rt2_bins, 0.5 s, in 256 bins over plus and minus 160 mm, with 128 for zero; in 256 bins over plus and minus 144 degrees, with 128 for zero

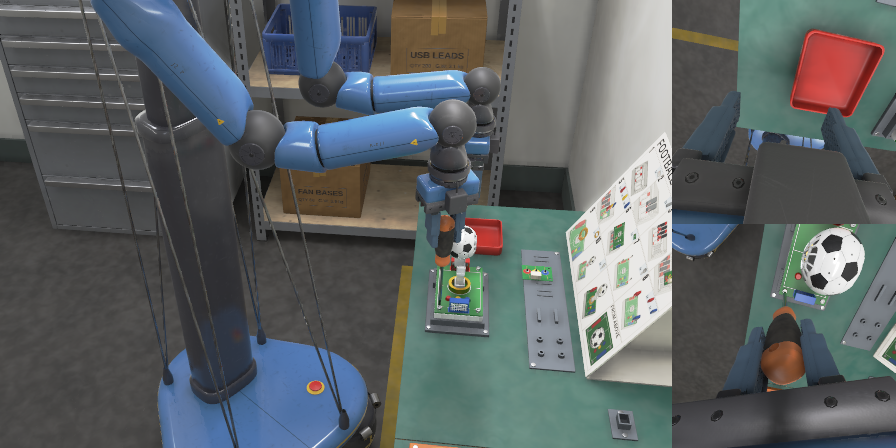R 491 108 212, 0 0 -100, 48 88 0, 33. L 342 409 114, 0 0 -100, 59 -81 0, 82. Base. Camera 1123 -775 1045, -57 56 -60, 72 70 -3

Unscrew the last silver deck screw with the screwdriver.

0 128 129 127 128 128 73 255 128 128 128 128 128 128 31 128 128 128
